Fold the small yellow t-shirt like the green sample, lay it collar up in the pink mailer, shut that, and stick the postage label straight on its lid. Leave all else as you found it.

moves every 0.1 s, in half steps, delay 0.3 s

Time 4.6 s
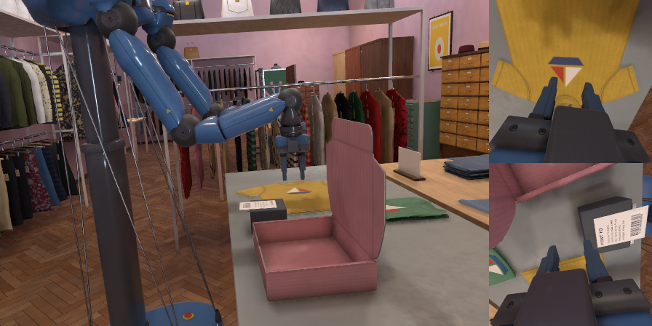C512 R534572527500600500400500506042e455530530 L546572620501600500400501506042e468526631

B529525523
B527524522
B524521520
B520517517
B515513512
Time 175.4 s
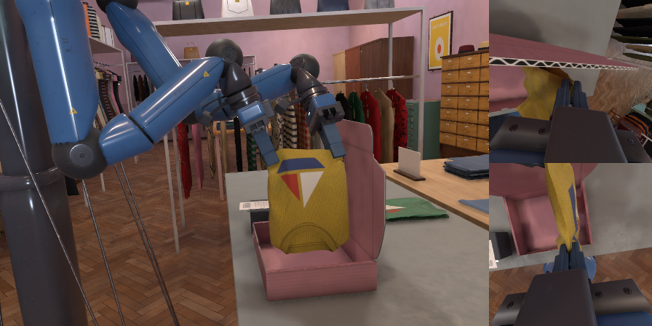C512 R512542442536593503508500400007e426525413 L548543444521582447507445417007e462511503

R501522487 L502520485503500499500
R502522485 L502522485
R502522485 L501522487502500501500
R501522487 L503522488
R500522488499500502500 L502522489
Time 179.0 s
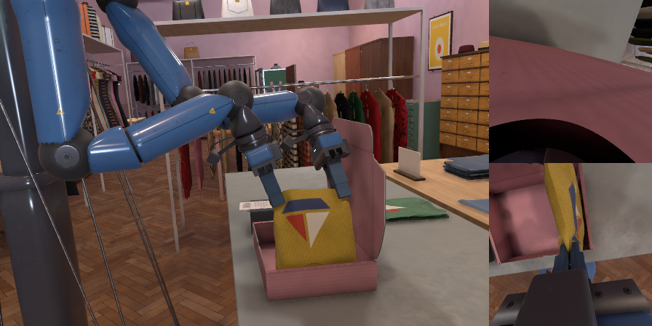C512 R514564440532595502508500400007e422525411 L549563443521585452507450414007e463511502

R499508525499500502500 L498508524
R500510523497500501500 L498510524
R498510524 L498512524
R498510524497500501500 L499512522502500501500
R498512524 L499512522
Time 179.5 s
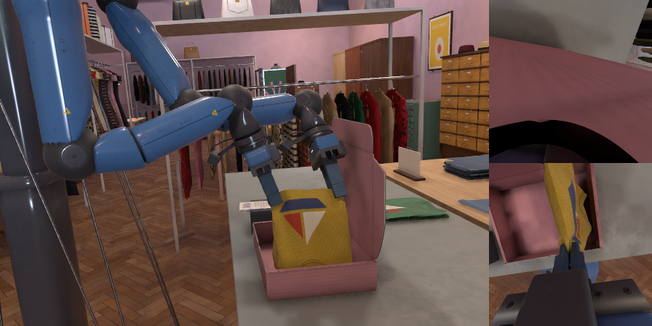C512 R513565446532595502508499400007e424525412 L549565449521586453507451413007e461512504

R498514524497500501500 L498512524
R499514522 L498514524503500499500
R499516522498498499500 L498516524
R496518523496498500500 L498520524502500501500
R496520523 L499522522502500501500
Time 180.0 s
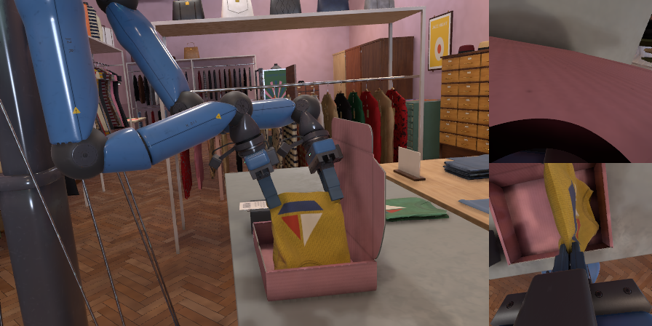C512 R513569453531595499508497400007e426525413 L548569455521586454507452413007e460513507

R499520522498500499500 L499520522504500500500
R499522522497500501500 L499520522
R499522522497500501500 L499522522503500499500
R499520522 L499522522503500499500
R497520521498500499500 L497520521504500500500
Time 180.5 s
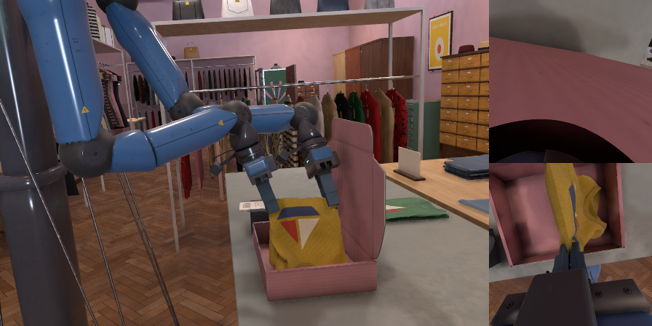C512 R512575460532595497508494401007e429525416 L547575463520588457507455411007e459514509

R498520520497500501500 L497520521
R498520520497500501500 L498520520503500499500
R498520520 L498520520503500499500
R498518520497500501500 L498520520503500502500
R498518520 L498520520503500502500
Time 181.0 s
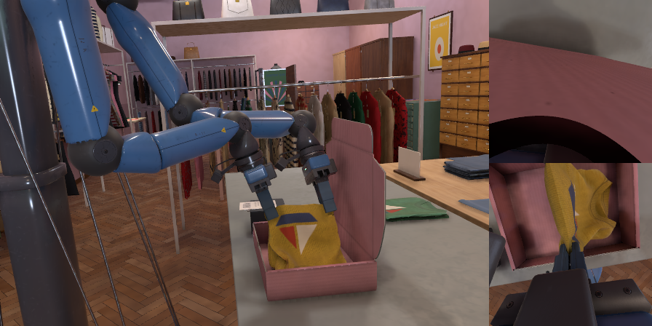C512 R512580465531595495508492401007e431525418 L547580468520589459507457410007e458515511

R498520520 L499520518503500499500
R499520518498500499500 L498520520503500499500
R499520518 L498520520504500500500
R499520518497500501500 L499520518
R498520520 L499520518503500499500
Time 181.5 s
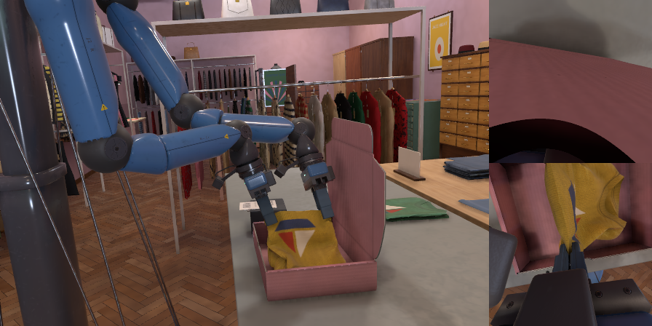C512 R511586471531595493508490401007e434525421 L547586473520590461507459409007e459515512

R496518519 L499520518503500499500
R497520517 L499520518504500500500
R499520518498500499500 L499518518504500500500
R498520520 L498520520504500500500
R497522521497500501500 L497524521504500500500
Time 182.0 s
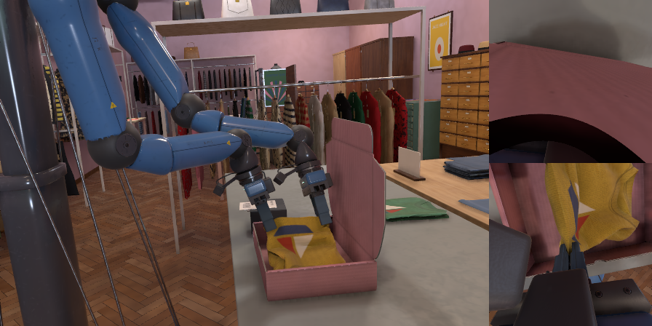C512 R511592476531595491508488401007e437524425 L546592478520591464507462408007e459515513

R499524522 L499524522504498500500
R499524522 L499524522504498500500
R500522521 L500524521504500500500
R497520517 L499520518504500500500
R498518515499500502500 L498516515504500500500
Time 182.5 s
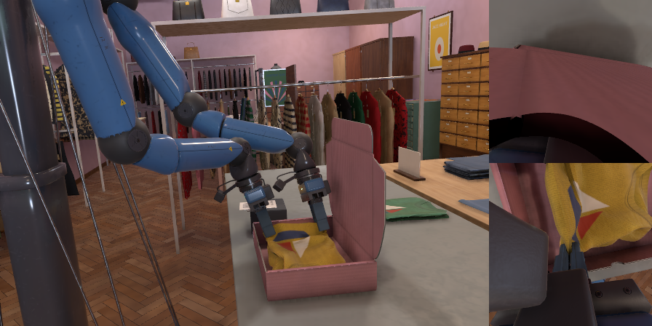C512 R510599482531595489508486401007e441522431 L546599484520593468508466406007e461514514

R498512511 L498512511504500500500
R500506507 L499508506
hold
L499500502
R498500499
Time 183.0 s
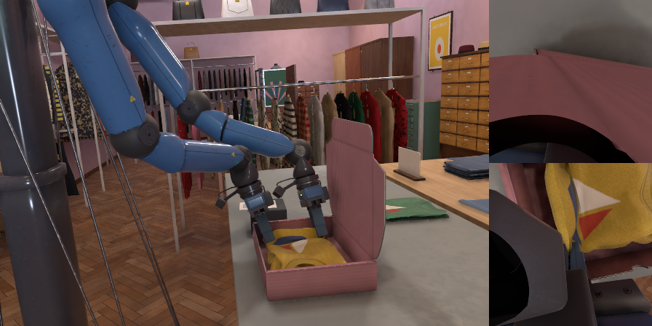C512 R510603486530595489508486401007e444521435 L545603488519594471508469405007e463512515

hold
hold
R500500500498500499500
hold
hold
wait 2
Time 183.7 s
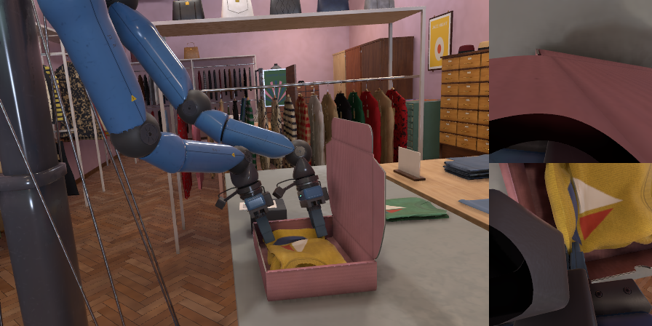C512 R510604486530595489508486401007e444521435 L545604489519594471508469405007e463512515

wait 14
R500500500500500500504 L500500500500500500505
R500500500500500500514 L500500500501502498513
hold
hold
R500498500
R500498500503500499500 L500498500
R499496502 L500496500
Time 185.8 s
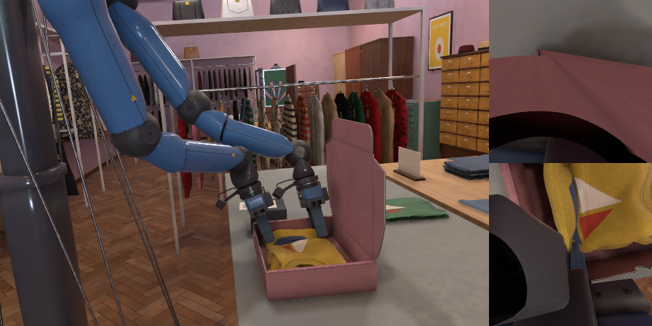C512 R510604486530595488508485401007e444521435 L545604489520594471507470405020e463513515

R499494502503500499500 L500494500
R499492502504500500500 L499492502498500499500
R499490502 L498490503
R498486503504500500500 L499486506497500501500
R497482505507500500500 L499482506496500500500
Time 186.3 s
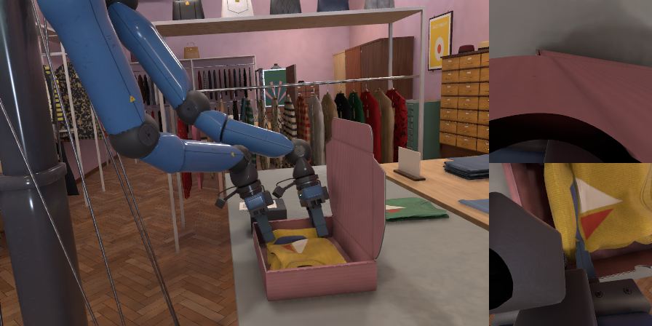C512 R510603486531595491508488401021e444521434 L545603489520594471507470405020e463513515

R498480503507500500500 L498480508496500500500
R497478505507500500500 L498478508496500500500
R497476505507500500500 L498476508496500500500
R498476503507500500500 L498476508496500500500
R499478502505500499500 L498476508496500500500
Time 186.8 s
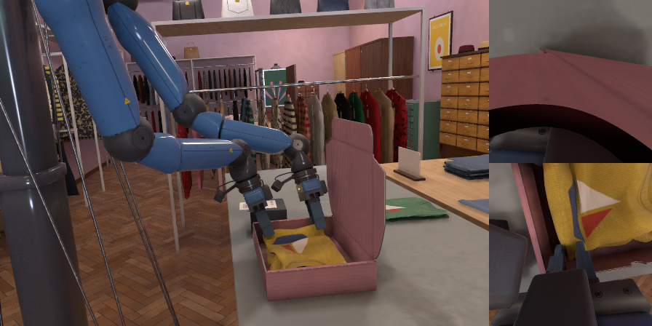C512 R510598487531595496508493401021e442522431 L545598491520593468507466406020e459515516

R499478502505500499500 L498478508
R498478499507500500500 L498478508497500501500
R500478493507500500500 L498478508496500500500
R500476484507500500500 L495478509497500498500
R499476478507500500500 L493476508498498496503
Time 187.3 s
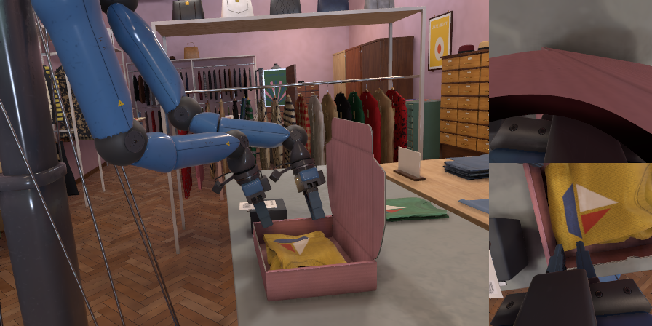C512 R509592488531595502508500400021e439523428 L544592493520591465507463407020e456517518

R501476475506500497500 L492476507
R501476470506500497503 L492476507499498497500
R500478468505500499500 L490476508499498495500
R501478466505500499500 L490478508499498495500
R501478466 L490478508499498495500
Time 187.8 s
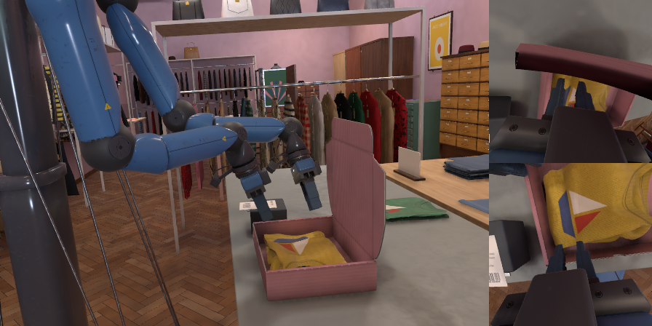C512 R509586483532594509508506400021e435524422 L543586495523590463507461408024e451518519

R502478464501500498500 L490478508
R503480463501500498500 L489480510500498496500
R505478464501498498500 L489480510
R506478457499496497500 L487478511502498497500
R507478453498494496500 L484478512503498495500
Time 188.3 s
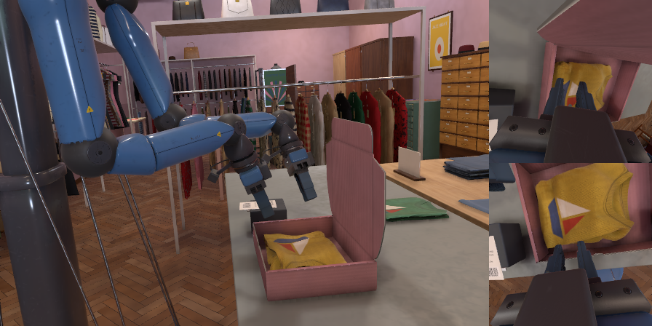C512 R510579473534593512508510401024e429525416 L540579498527589462507459409023e445521520

R505478447498492496500 L484478512503498495500
R508476447499490497503 L483478513503498495503
R509478445499490497500 L483478513503498495500
R510478443499490497500 L480478514503498495500
R509480445498488496500 L483478513503498495500
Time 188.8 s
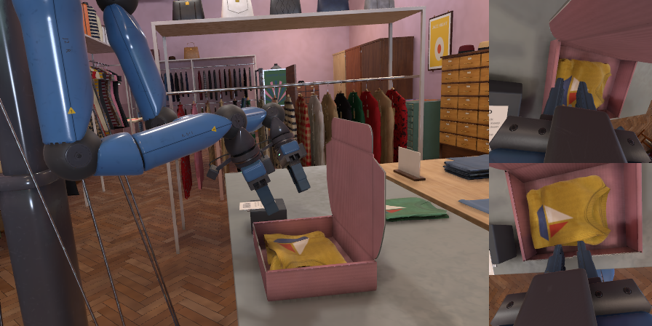C512 R511573461535593514514509401024e423525412 L536573501532588465507461408023e438523521

R510480448498488496500 L484482512505498496500
R509482452499490497500 L484484512505498496500
R509484457499492497500 L485484510502498497500
R508486463497492498500 L488486509502498497500
R506490469498492499500 L490490508
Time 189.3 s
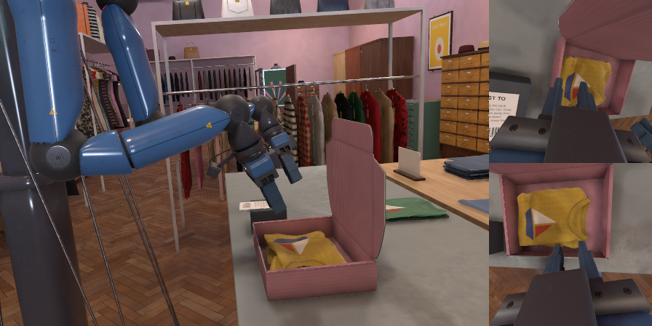C512 R514568446536592517525508403027e418525410 L531568504537588469507464407026e431524521

R503492479 L494492506501500498500
R503496488498498499500 L496496502501500498500
R501498494
hold
hold
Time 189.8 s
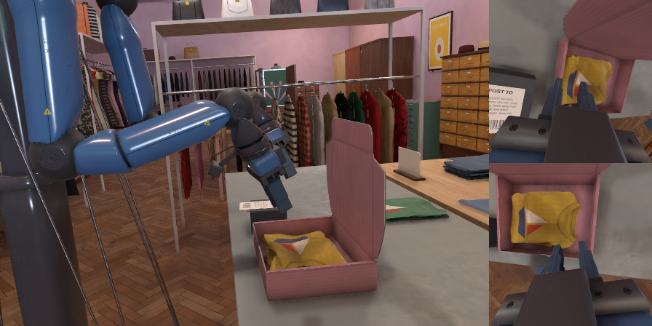C512 R516565437536591519531507405027e417525411 L529565507540587471507466406026e426525521

hold
R499502502500500500503 L501500498502502501504
R499502502500500500504 L499500497503504499507
R500504504501502503500 L501504494504508500500
R500506507500502504505 L502506492506512501509
R498508511497502505500 L504508489509514501500
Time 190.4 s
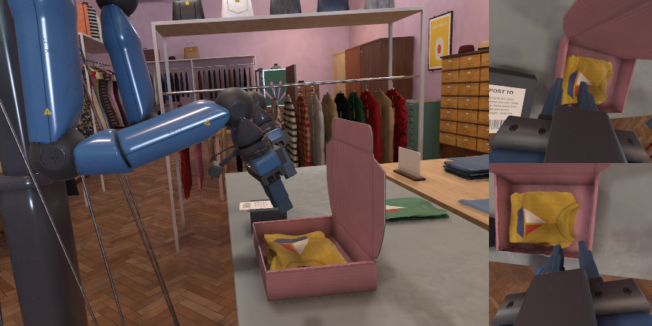C512 R516565437536591518531506405028e417525411 L529565506539587471505467406026e426525521

R497510512497502505500 L504510486511518502503
R499510513499504506500 L505510484512522503500
R498512515499504506500 L505512484512524503500
R498514515496504507500 L506514482512524503500
R497516517498504508504 L505514480515526502505
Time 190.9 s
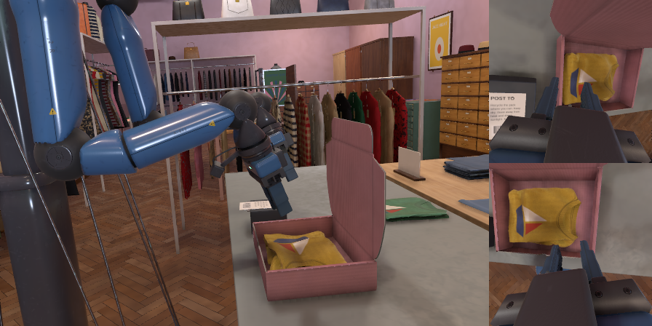C512 R516567440533593516529506405033e419525412 L529567503535590473493474404038e429524520

R497516517498504508500 L507516481517530503500
R497516517498506508505 L508516479515532502503
R498516520498506508500 L506516478515530502500
R498518520497504510506 L506518478517530503500
R497518517497504510500 L506518478516532505500
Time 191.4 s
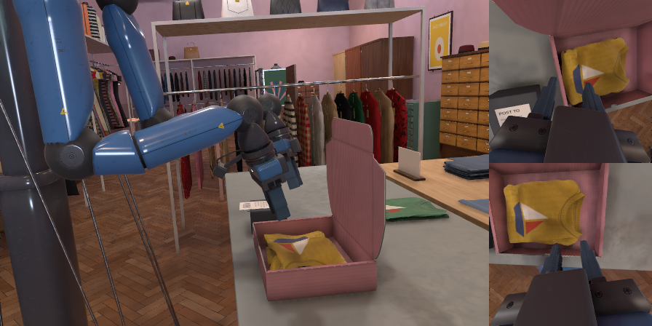C512 R515571444527596512524505403033e423525412 L531571498526594478469487406047e436523519

R498518515498506508500 L506518478514532504505
R497518517496504507500 L507518481512532503500
R497518517496504507503 L506518482512530503500
R498518515499504506500 L504516481512528503500
R498518511499504506500 L503516483511528502505
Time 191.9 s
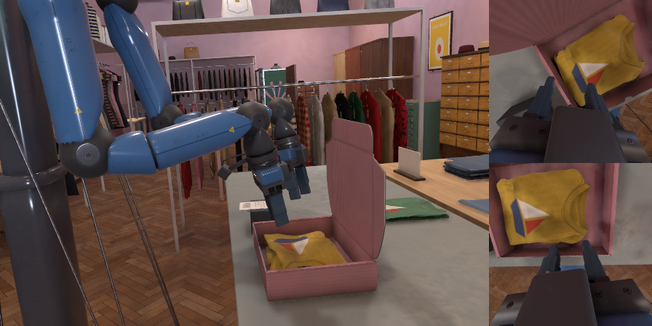C512 R515576449520598508519504402039e429525414 L533577492517597486442498419051e444521516

R497516510499504506500 L504516486510526503500
R499516509498504503500 L503516488508524502500
R500514507498504503500 L503516488505524503500
R499514506 L502516489505524503500
R499514506499502502500 L503514490505524503500
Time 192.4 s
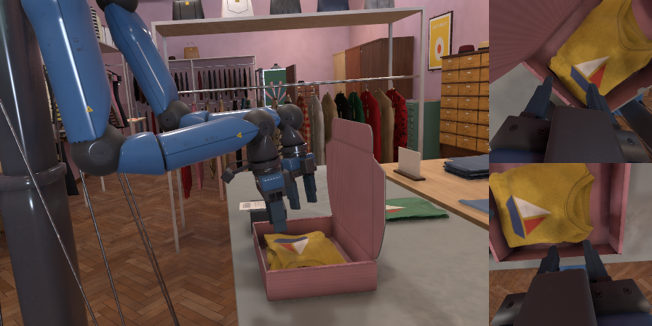C512 R514582452514599505515503401042e433525416 L534581488512599492422504437056e450519512

R499516506498504503500 L501516491505524503500
R499516506 L501518491504524505500
R499516506499504502500 L502516489504524505500
R500514504499504502500 L502516489504524505500
R500514504499502502500 L502516492505524503500
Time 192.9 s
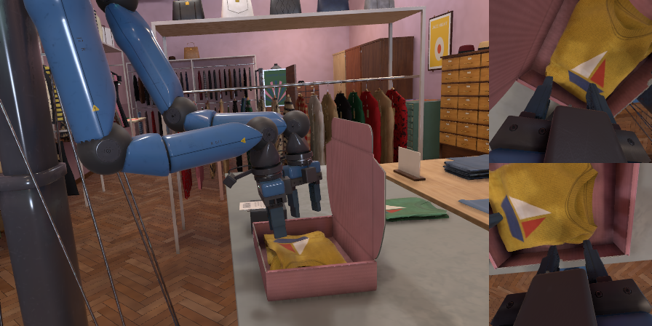C512 R514586454511599503512502401042e435525418 L535586485507600495410504457056e454517510

R500516504499502502500 L501518494505522503500
R500516504499504502500 L501516494505520503500
R500514504 L501516494502516504500
R499514502499502502500 L500516496502514504500
R499514502 L499516497502510501500
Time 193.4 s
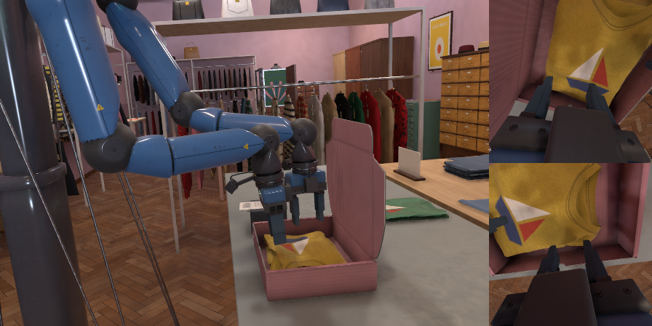C512 R514591456510600501509501400042e437524419 L536592482502600499402502480056e461513507

R501514503 L499514497502508501500
R500514500 L499514497
R498516499 L500516500500502500500
R500518500 L500518500500502500500
R500518500 L500516500500502500500
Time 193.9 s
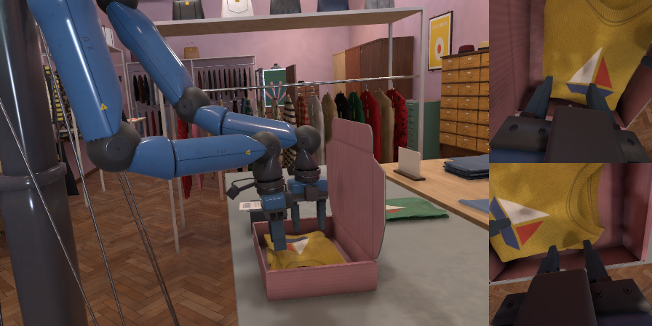C512 R514595456509600501508500400042e438524419 L536596481500600500401500489056e464511505

R500518500 L500516500500502500500
R500518500 L499516502500502500500
R500516500 L500516500
R498516499 L500514500500502500500
R498514499 L500512500
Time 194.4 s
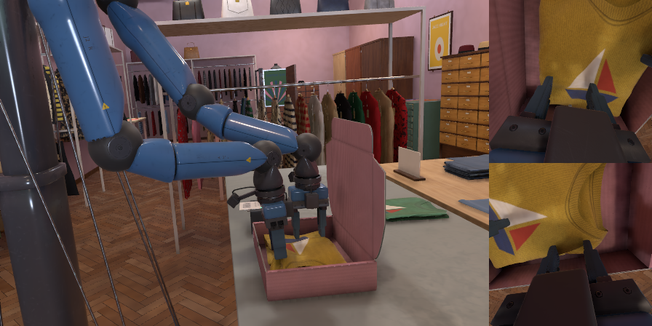C512 R514600456509600501508500400042e439524420 L536601482499600501400499491056e467508504

R500510500 L500510500
R502506501 L500506500
R500504500 L500504500
hold
hold
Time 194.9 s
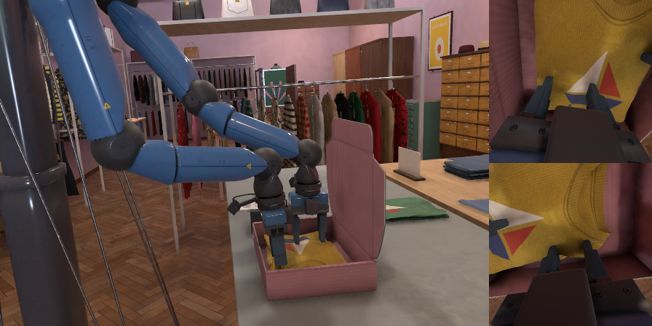C512 R514604456509600501508500400042e440524420 L536604481499600501400499492056e470506503

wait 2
R500502500 L500502500
L500504500
R500502500 L500504500
R500502500 L498504499
R500502500 L500504500
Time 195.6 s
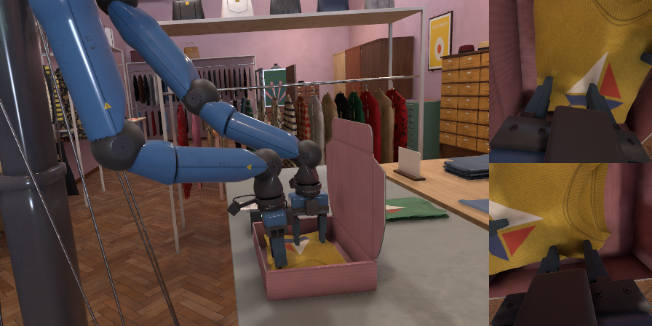C512 R514604456509600501508500400042e440524420 L536605482499600501400499492056e470506503

R502504501 L500502500
R502504501
R500504500 L500502500
R500504500 L500504500
R500504500 L500502500
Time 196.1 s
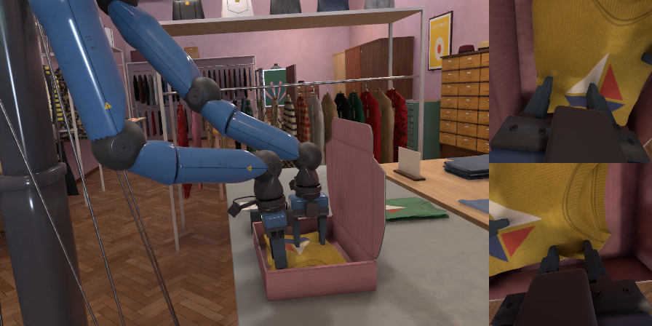C512 R514605456509600501508500400042e441524421 L536606482499600501400499492056e472505502

R500504500
L498502499
L500502500
R500502500
hold
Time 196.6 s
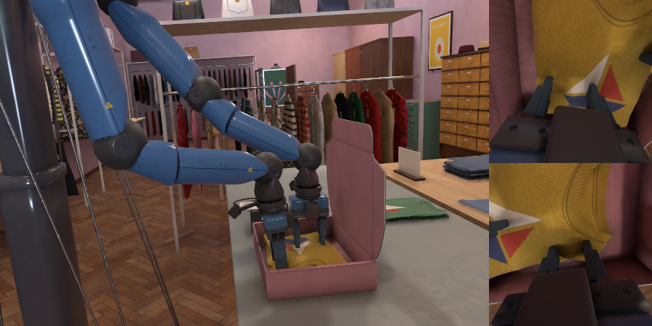C512 R514606456509600501508500400042e441524421 L536606481500600500400500492056e472504502

hold
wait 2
R500502500 L500502500
R500504500
L500502500
R500502500
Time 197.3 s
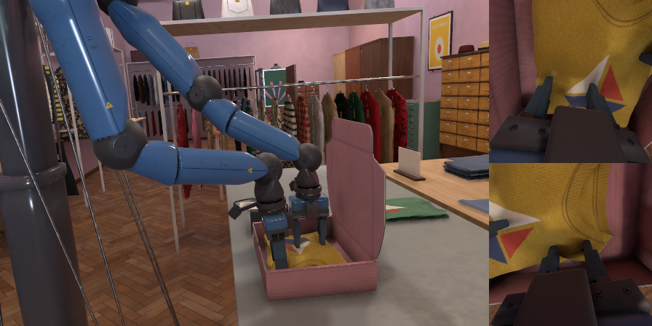C512 R514606456509600501508500400042e441524421 L536606481499600500400500492056e473504502

R500502500
R500504500
L500502500
hold
hold
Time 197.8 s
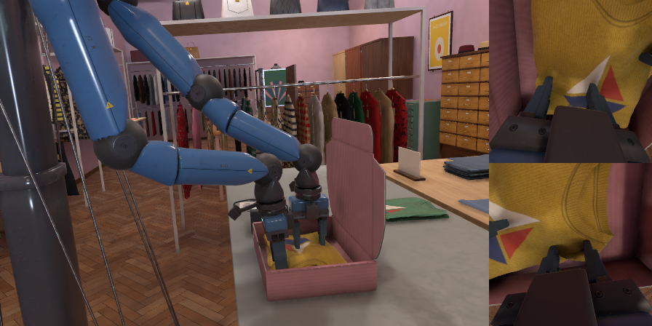C512 R514607456509600501508500400042e441524421 L536607481499600501400500492056e473503502

R501502498 L501500498
R503502495 L502502497
R504504493 L503502495
R504502493 L504502493
R504502493 L505502491
R503504490 L505502491
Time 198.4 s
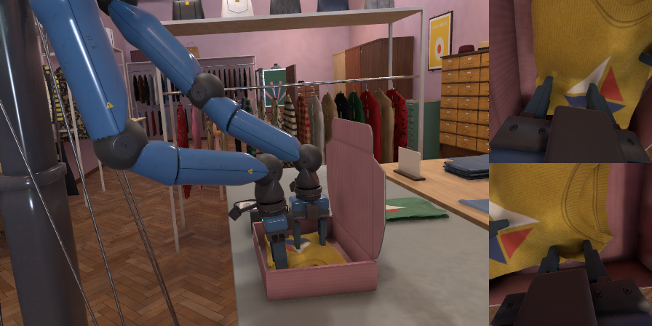C512 R514607456509600501508500400042e441524421 L536607481499600501400499492056e475502501

R503502490 L502502492
R502502492 L500500496
hold
R502502497
hold
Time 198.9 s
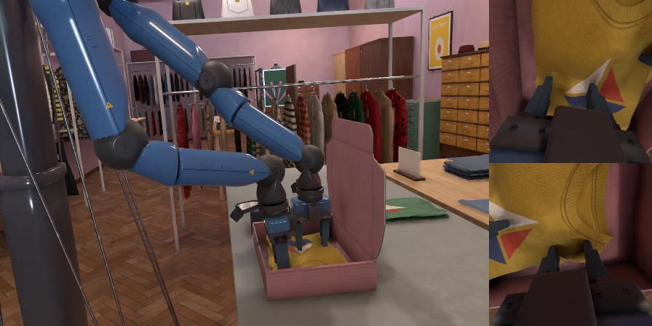C512 R515607454509600501508501400042e441524421 L537607479500600501400500492056e481496499

R501502498
hold
hold
Le512482495
hold
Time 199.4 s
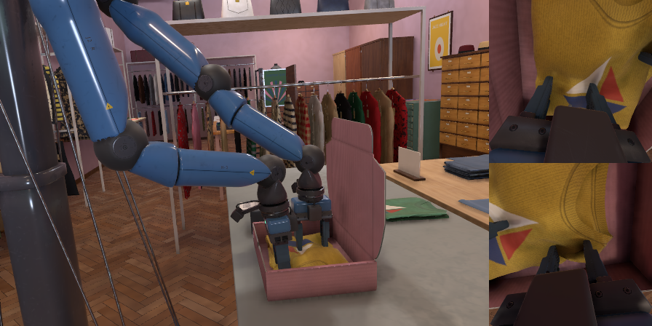C512 R516607454509600501508501400042e442524420 L537607479499600501400499492056e479498499

R501500498 L501500498
R501498498 L501498498e483516506
R498492499 L503492499500502500500e468532511
R498486499 L500488500e461536515
R500480500 L500480500e462532513
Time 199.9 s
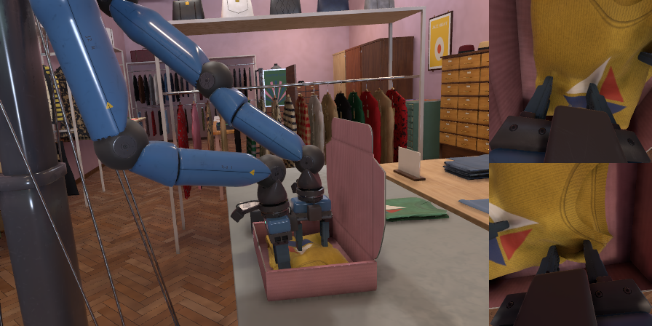C512 R516607454509600501508501400042e442524420 L537607479500600501400500492056e479497499

R500478500 L497476501e465530512
R500474500 L497476501e471522511
R500472500499500502500 L500474500498500499500e476518509
R500472500 L500472500
R500472500 L500474500
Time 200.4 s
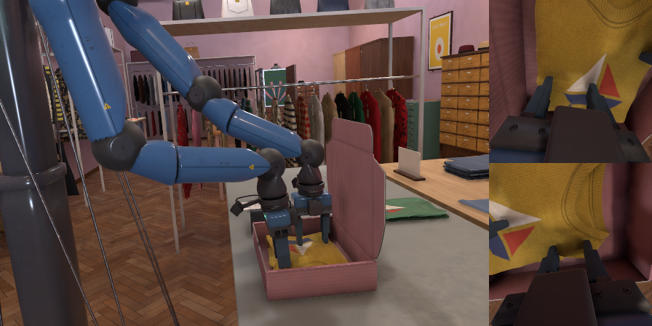C512 R516603453509600501508500400042e440524420 L537603479500600501400500493056e472505501

R500474500 L500474500
R500476500 L500474500500500500497
R498476499 L499476502498500499500
R497474498501498498497 L498476503
R496474495500498496500 L496476507497500498497
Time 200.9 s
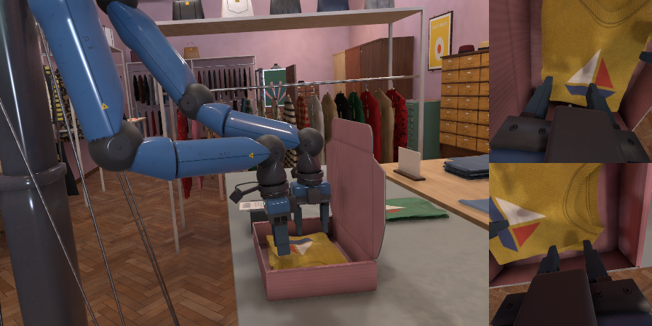C512 R516595454508600501508500400042e439524419 L537596479500600500400500493056e466509504

R497474494500498496500 L496476511496500495496
R496474491502496497500 L494474515494500494500
R495474488503494495500 L493474517491500495500
R495472488501494494500 L494476518490500494500
R494472490501494494496 L494474518491500495495
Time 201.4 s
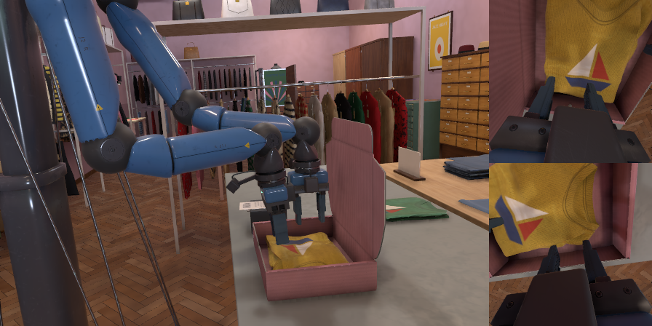C512 R515588453511599501509500400039e437524418 L537589481503600497400502493049e461513506

R494474490502494492500 L495474520491500495500
R495476488502494492500 L494476522490498494500
R496476491501496494500 L492478521492498493500
R495476493503496495500 L493478519492500493496
R495478493503496495500 L495478520491500495500
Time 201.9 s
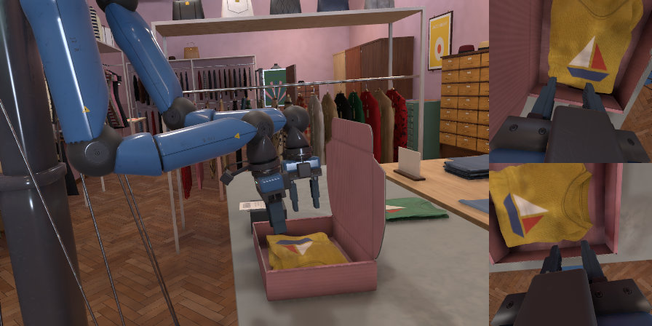C512 R514581449516599504515502401035e431525415 L535582486508599489401507492044e453517512

R497478494501496494497 L494478522491500495500
R497476494501496494500 L493478524492498493500
R497476494500496496500 L494476526492498493496
R497476494501496494500 L492476530492498493500
R497474494501496494496 L492476530492498493500
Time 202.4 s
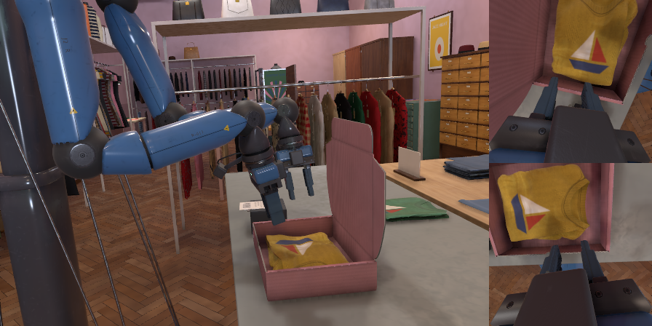C512 R513574447522597507519503402035e426525413 L533576491514597481401512491040e446520516

R497476494501496494500 L491476532492498493500
R496478495501498494500 L492476530492498493497
R498478496501498494500 L492478530492498493500
R498478496501496494500 L495480529492498493500
R498480496500496496500 L494482526493498496500
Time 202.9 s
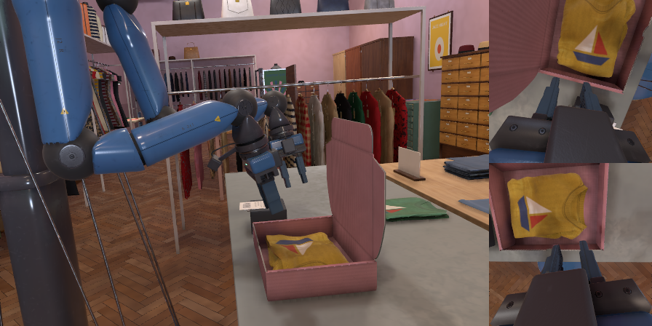C512 R512568445527596510523503403031e422525412 L531569499521594474402518488036e439522519

R498484496500498496500 L495482525493500496496
R498486496500498496500 L494486522494500494500
R499488497501498498497 L494490518
R499490497501498498500 L497490512497498498500
L499494509
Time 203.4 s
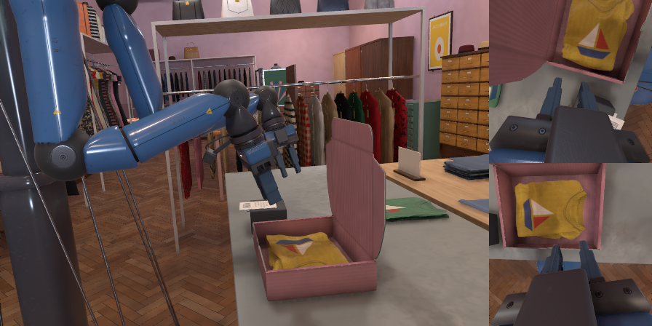C512 R511562444532594511526503403031e420525411 L529563507527591468404523485029e435523522

R500498500 L500498504
hold
hold
hold
hold
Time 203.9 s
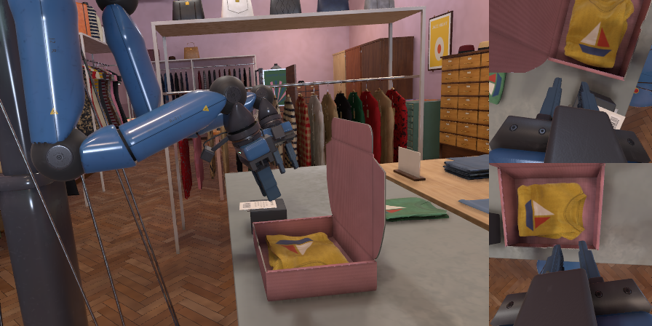C512 R511560444533594512527503404028e419525411 L528562510529589465404524483029e433524522

R501498498
R502496497498498499500
R506494494498494499500
R510492492498492499500
R514490487497490498500
R517488487497488498500
R520486486497486498500
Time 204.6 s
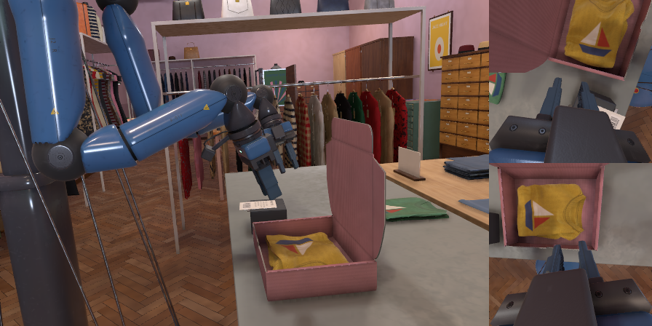C512 R512559443533594512529502404028e419525411 L528561510529589466404524483029e433524522

R522484483495484497500
R524482482495484497500
R525482480495482497500
R526482478495482497500
R528480479495480497500
